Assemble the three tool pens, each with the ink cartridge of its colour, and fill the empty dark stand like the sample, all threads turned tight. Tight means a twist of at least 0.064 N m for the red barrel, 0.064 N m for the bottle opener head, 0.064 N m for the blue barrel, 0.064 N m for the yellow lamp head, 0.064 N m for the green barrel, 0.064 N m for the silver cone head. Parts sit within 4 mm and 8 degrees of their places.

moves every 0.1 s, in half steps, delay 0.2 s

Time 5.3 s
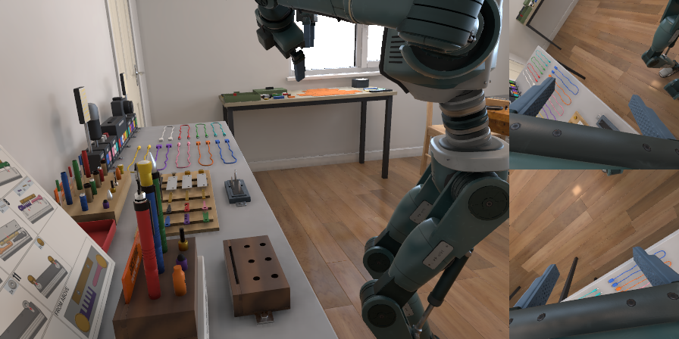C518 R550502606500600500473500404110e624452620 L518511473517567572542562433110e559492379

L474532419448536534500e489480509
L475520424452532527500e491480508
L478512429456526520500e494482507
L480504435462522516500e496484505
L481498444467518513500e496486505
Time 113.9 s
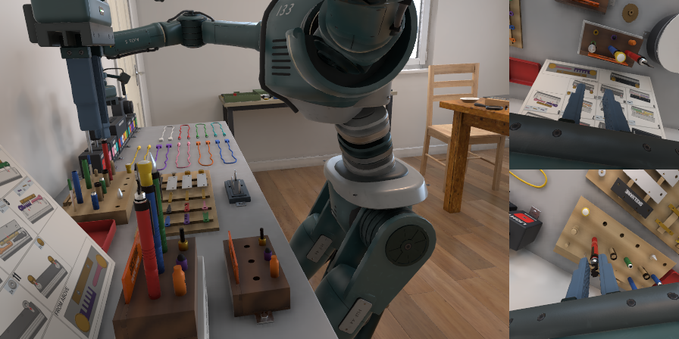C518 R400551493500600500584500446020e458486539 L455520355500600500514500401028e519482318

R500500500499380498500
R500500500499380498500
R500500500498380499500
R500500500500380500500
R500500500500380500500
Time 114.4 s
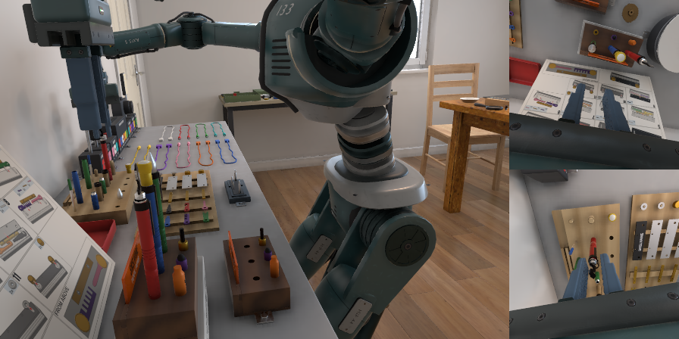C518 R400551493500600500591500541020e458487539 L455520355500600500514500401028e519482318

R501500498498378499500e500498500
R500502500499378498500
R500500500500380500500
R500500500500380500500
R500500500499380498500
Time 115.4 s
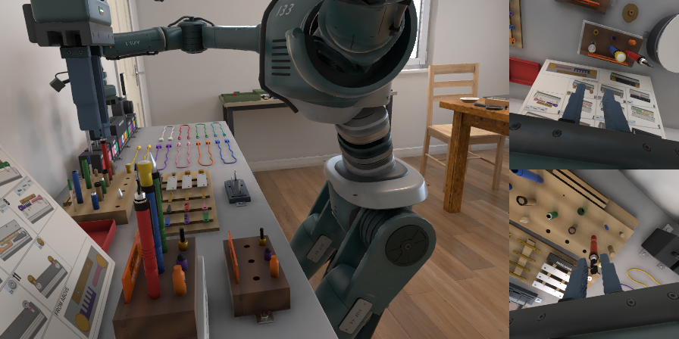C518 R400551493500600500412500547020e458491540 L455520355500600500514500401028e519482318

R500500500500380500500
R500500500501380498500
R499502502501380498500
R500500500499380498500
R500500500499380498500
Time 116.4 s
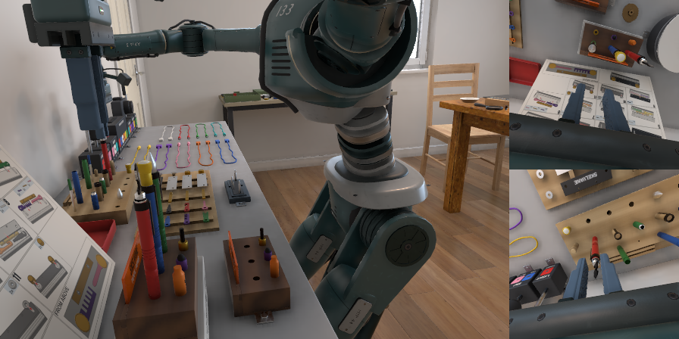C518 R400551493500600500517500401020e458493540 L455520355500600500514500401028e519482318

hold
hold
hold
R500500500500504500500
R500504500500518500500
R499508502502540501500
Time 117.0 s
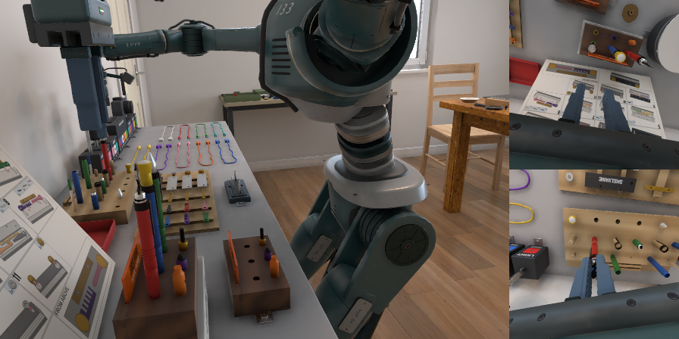C518 R400551493500600500547500412009e458493540 L455520355500600500514500401028e519482318

R499508502502574501500
R499508502502602501500
R499508502502616501500e499496498
R499508502502618501500e499496498
R499508502502618501500e499496498
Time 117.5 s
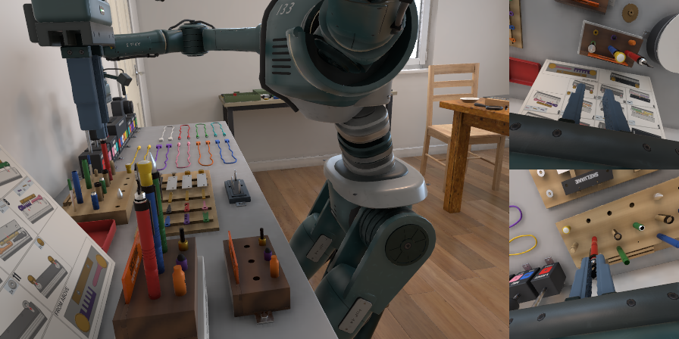C518 R400551493500600500498500400009e458493540 L456520355500600500514500401028e519482318

R501508502502618501500
R501508502502618501500
R501508502502618501500
R501508502502618501500
R502508501502618501500
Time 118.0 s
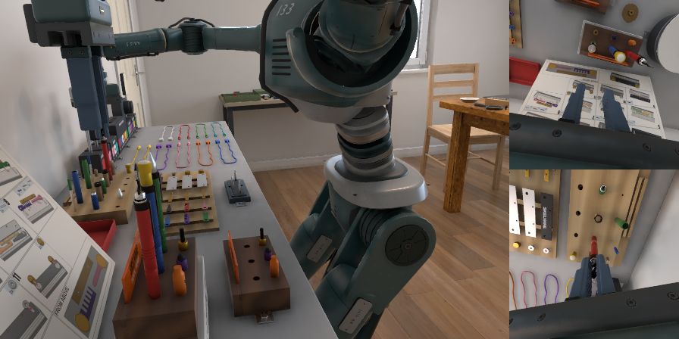C518 R400551493499600500411499455009e458491540 L455520355500600500514500401028e519482318

R500508500500618500500
R500508500500618500500e499496498
R500508500502618501500e501492498
R500508500502618501500e501492498
R500508500502618501500
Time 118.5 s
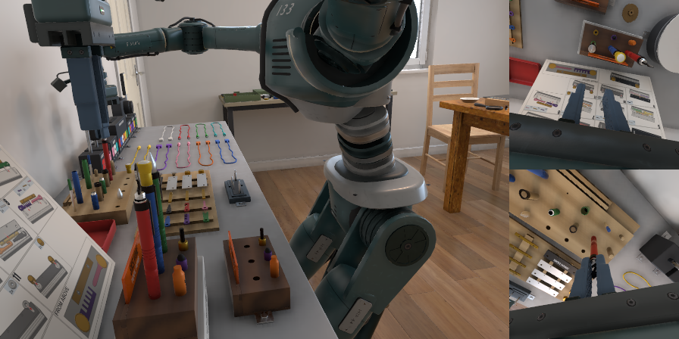C518 R400551493500600500418500558009e458491540 L455520355500600500514500401028e519482318

R499508502502616501500
R499510502502618501500
R499510502502618501500
R502510501502618501500
R502510501502618501500
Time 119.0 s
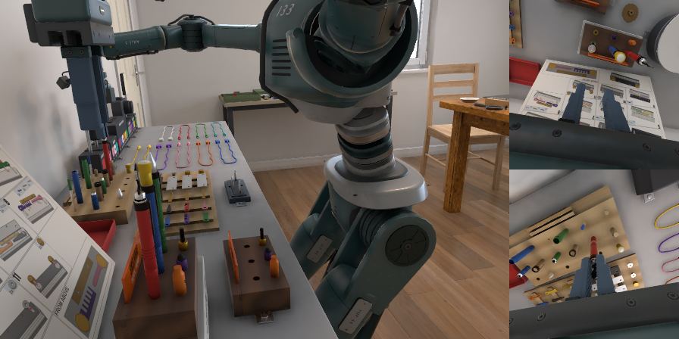C518 R400551493500600499512501599009e458489539 L456520355500600500514500401028e519482318

R501510502502618501500
R499510502502618501500
R499510502502618499500e501488496
R500510500502618499500e500486494
R502510501502618501500e497492495
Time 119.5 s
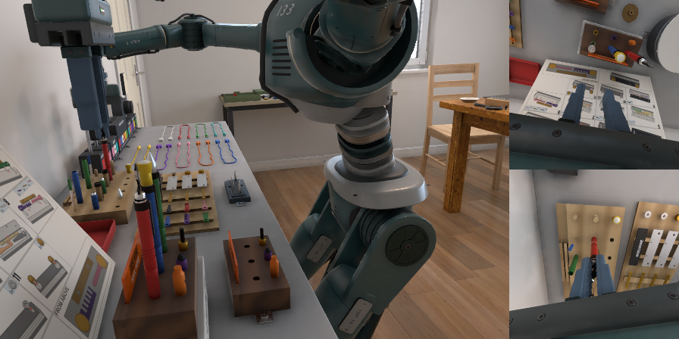C518 R400551493499600499594501535009e458488540 L456520355500600500514500401028e519482318

R502510501502610501500e499496498
R499510502502570501500e497504497
R499510502501526498500e499502498
Re499500498
hold
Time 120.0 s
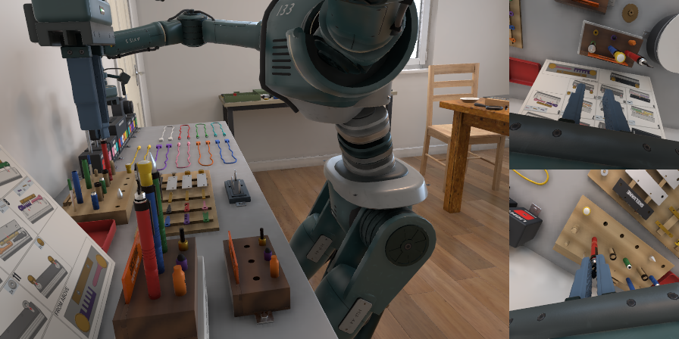C518 R400551493499600500584500446009e458486539 L456520355500600500514500401028e519482318

R502508501502500501511
R502504501
R500500500500492500500
R500494500500450500500
R500496500501406498500
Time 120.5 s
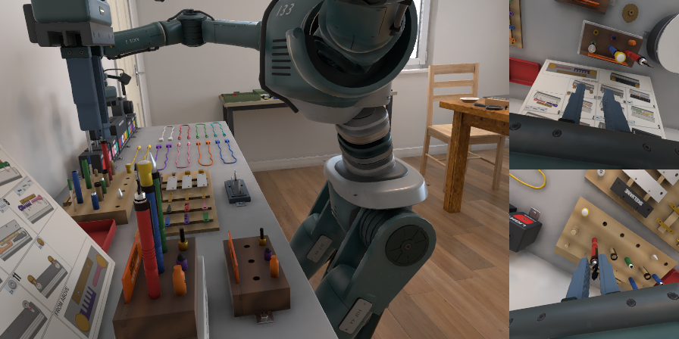C518 R400552493500600500583500444019e458486539 L455520355500600500514500401028e519482318

R500502500501384498500
R498502499498380499500
R500500500498380499500
R500500500498380499500
R501500498500380500500
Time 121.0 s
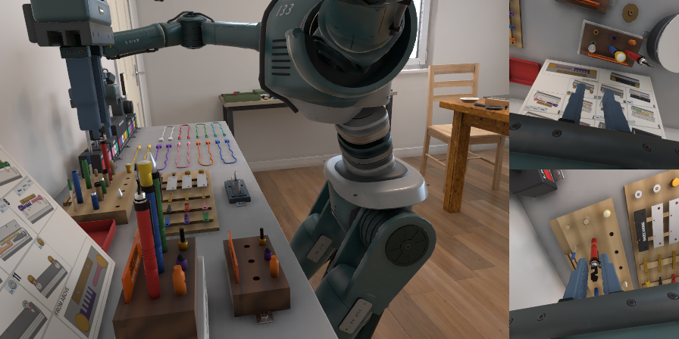C518 R400551493500600500598500520020e458487539 L455520355500600500514500401028e519482318

R500500500500380500500
R500500500501380498500
R500500500499380498500
R500500500498380499500e498500499
R500500500498380499500
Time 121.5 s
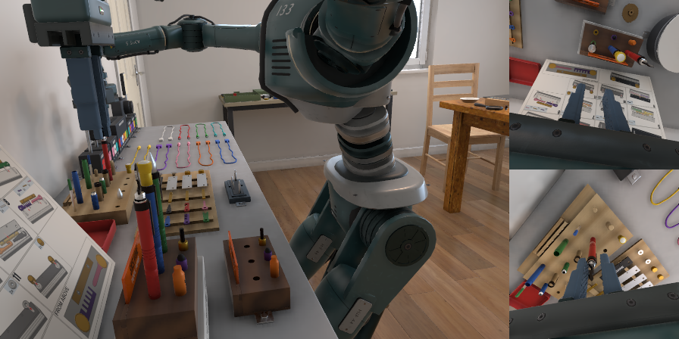C518 R400551493500600500515500599020e458490539 L455520355500600500514500401028e519482318

R500500500500378500500
R500500500500378500500
R500500500499380498500
R500500500499380498500
R500500500498380499500
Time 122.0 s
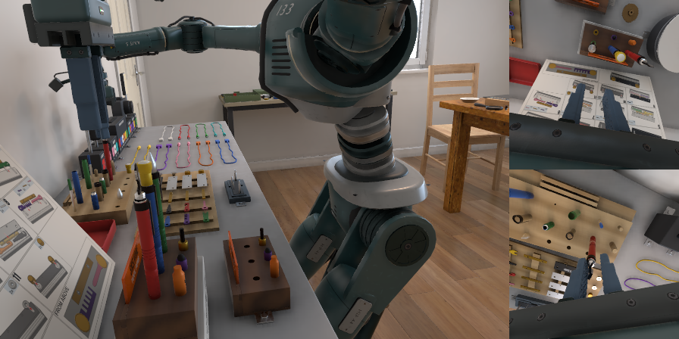C518 R400551493500600500424499565020e458490540 L455520355500600500514500401028e519482318

R500500500500380500500
R500500500500380500500e500498500
R500500500499380498500
R500500500499380498500
R500502500501380498500
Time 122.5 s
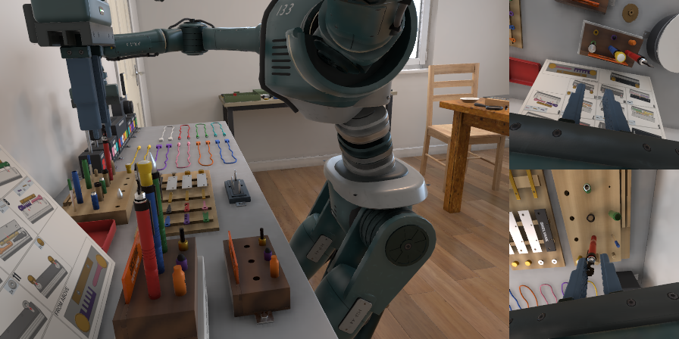C518 R400551493500600500408500461020e458492540 L455520355500600500514500401028e519482318

R500500500500380500500
R500500500498380499500
R500500500499380498500
R500500500501388498480e501494498
R500500500500430500500
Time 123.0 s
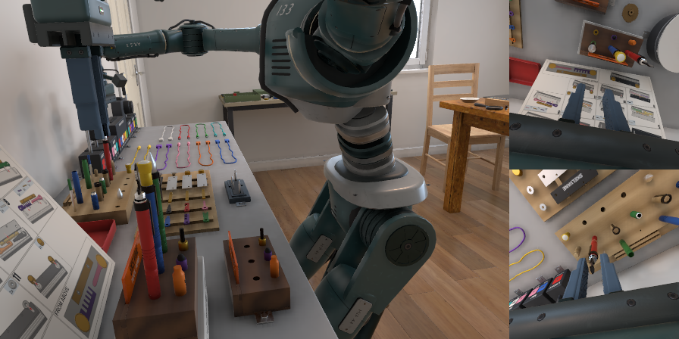C518 R400551493500600500494500400020e458493540 L455520355500600500514500401028e519482318

R500500500500474500500
R500500500
R500500500500504500500 L499500504
R500504500500520500500 L493504523500506506500
R500508500500542500500 L486506548498512512500
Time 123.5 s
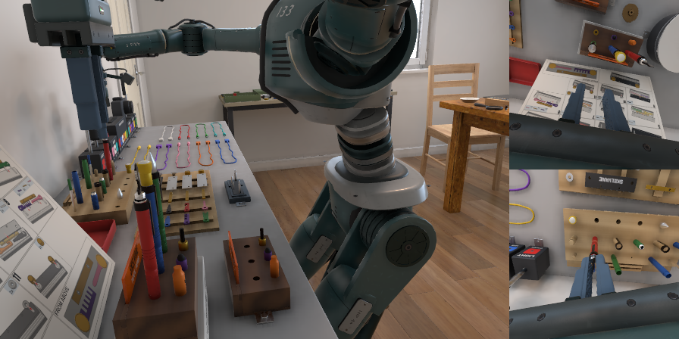C518 R400551493500600500546500411008e458492540 L455520355500600500514500401028e519482318

R500508500500574500500 L478510575499516518500
R500508500502602501500 L470512593499520523500
R499508502502614501500 L467512603501522523500
R499508502502618501500 L466512605501522523500
R499508502501618502500 L468512605503522526500
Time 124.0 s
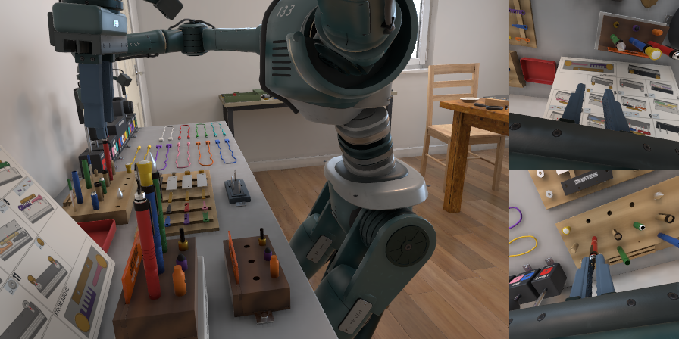C518 R400551493500600500497500400008e458492540 L451522369487599500503500400028e513480320

R500508500502618501500 L468510605503522526500e447476530
R502508501502618501500 L468510605505524525500e443478537
R501508502500618500500 L468510605505524525500e442482541
R501508502500618500500 L468510605507522525500e441490545
R499508502502618501500 L468510607507522525500e439492551
